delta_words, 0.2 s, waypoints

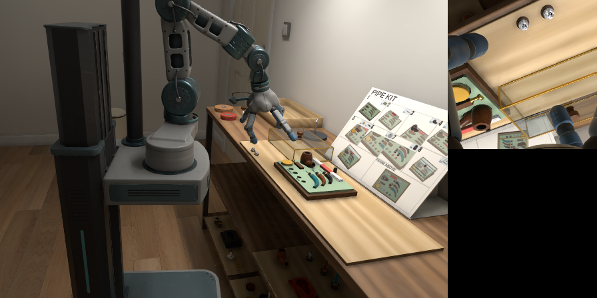R 172 370 1107, 24 96 14, 75 -28 60, 101, tips 0 -59 157, 124 0 138, 0 62 158, -124 0 138. Base. Camera 474, 2 37 93, 100 -6 0

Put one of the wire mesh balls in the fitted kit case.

R left 10 down 8 away 15 tipnear 3 tipleft 5 close 22t500512500i500500500m500488500r500500499 B500500500
